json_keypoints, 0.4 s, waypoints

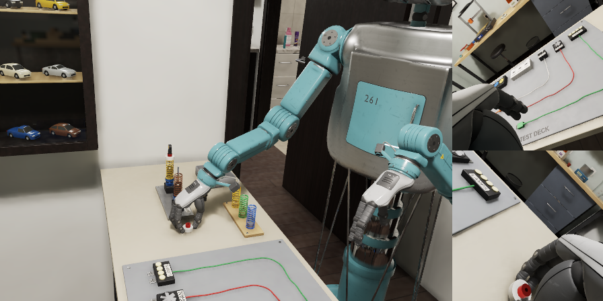R 588 -270 15, 0 0 -100, 96 -29 0, 23, tips 15 27 124, 24 65 125, 6 64 126. L 402 162 173, 0 0 -100, -100 0 0, 96, tips 15 12 123, 21 -106 124, 4 -106 125. Base. Camera 1147 507 645, -61 -69 -38, -76 64 6
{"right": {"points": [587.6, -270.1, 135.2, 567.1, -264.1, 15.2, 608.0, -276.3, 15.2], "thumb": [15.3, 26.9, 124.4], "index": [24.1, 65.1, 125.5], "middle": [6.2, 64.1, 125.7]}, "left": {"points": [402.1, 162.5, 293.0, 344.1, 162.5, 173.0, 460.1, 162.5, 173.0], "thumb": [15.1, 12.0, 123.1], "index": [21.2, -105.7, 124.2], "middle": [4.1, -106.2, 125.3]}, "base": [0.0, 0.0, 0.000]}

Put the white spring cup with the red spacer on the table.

{"right": {"points": [588.2, -270.0, 135.7, 564.3, -263.2, 15.7, 612.0, -277.1, 15.7], "thumb": [15.3, 22.8, 124.5], "index": [24.1, 68.7, 125.4], "middle": [6.1, 67.7, 125.7]}, "left": {"points": [402.1, 162.4, 293.0, 344.1, 162.4, 173.0, 460.1, 162.4, 172.9]}, "base": [-0.2, -0.5, 0.000]}
